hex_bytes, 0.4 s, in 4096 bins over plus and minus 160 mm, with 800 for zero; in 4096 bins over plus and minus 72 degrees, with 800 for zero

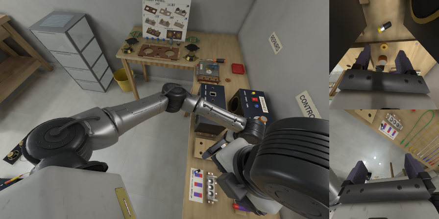R 138 303 12, 0 100 0, 54 0 -84, 94. L 324 596 156, 0 100 0, 90 0 -43, 63. Base. Camera 653, 0 86 51, 100 0 0

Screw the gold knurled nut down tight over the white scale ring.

800800800800800800000801803826800800800A6D800800800
